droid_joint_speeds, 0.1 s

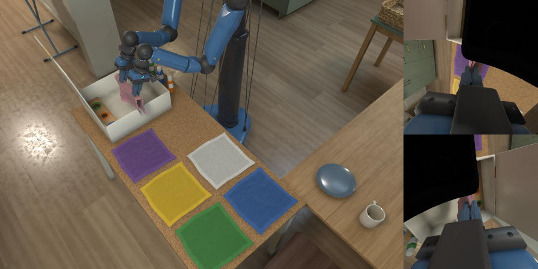R joints -20 16 108 -8 -101 -74, 568 -70 280, 42 1 -91, 91 2 42, 7. L joints -23 17 107 -10 -101 -71, 565 53 280, 41 0 -91, -91 -1 -41, 7. Torso joints 789. Base. Camera 967 1124 1408, -35 -48 -81, -78 62 -2

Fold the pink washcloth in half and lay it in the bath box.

[0.43, 0.07, -0.12, 0.18, 0.09, -0.35, 0.95, -0.27, 0.35, -0.58, -0.10, 0.18, 0.27, 0.95, 0.000, 0.000, 0.000, 0.00]
